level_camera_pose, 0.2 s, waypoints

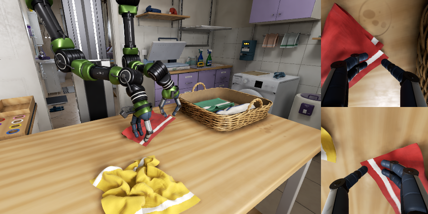R -73 353 586, -2 100 2, -63 -3 77, 30, tips 0 -24 145, 12 23 146, -12 23 146. L 49 351 809, -2 100 0, 98 2 20, 30, tips 0 24 145, 12 -23 146, -12 -23 147. Base. Camera 1263, 0 36 93, 100 0 0
R482588396498600502437497577030t500500500i500500500m500500500 L512588452498600500598502520030t500500500i500500500m500500500 B500500500

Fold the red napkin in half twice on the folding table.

R482591397498600502437497578030 L512590452497600500598502520030
